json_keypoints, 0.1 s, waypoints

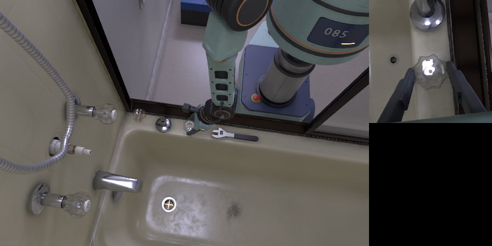R 329 -383 411, 4 -46 -88, -100 -10 1, 48. Camera 730 -337 1373, -40 -6 -92, -15 99 0
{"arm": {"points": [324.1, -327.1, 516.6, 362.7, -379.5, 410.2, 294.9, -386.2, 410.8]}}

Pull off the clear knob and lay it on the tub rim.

{"arm": {"points": [323.5, -327.4, 515.4, 367.8, -379.1, 409.1, 290.0, -386.8, 409.2]}}
